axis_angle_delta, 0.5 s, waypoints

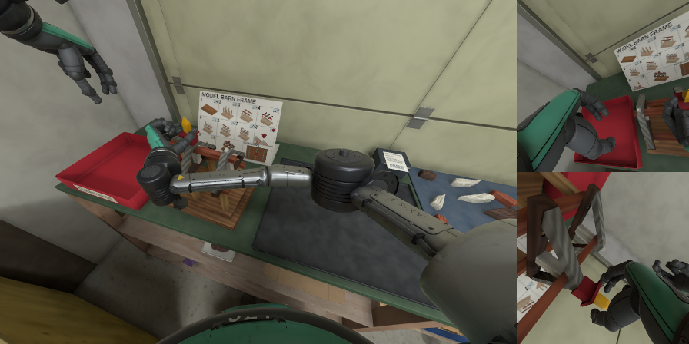R 533 161 309, 89 -45 0, 45 89 -6, 38, tips 15 21 124, 24 74 125, 6 73 125, -10 40 66, -22 39 60. L 538 320 416, 0 0 -100, -100 0 0, 37, tips 15 -21 125, 23 -73 126, 6 -72 125, -10 -40 67, -22 -39 59. Base. Camera 95 -7 576, 69 -6 -72, -9 -100 0

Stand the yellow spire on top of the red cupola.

right position: -1.2 0.3 1.3; gripper: 3.6; thumb: -0.1 -0.1 0.0; index: -0.1 -0.4 0.0; middle: 0.0 0.0 0.0; ring: 0.0 0.0 0.0; little: 0.0 0.0 0.0
left position: 0.0 0.0 0.0; thumb: 0.0 0.0 0.0; index: 0.0 0.0 0.0; middle: 0.0 0.0 0.0; ring: 0.0 0.0 0.0; little: 0.0 0.0 0.0
base: 0.0 0.0 0.0
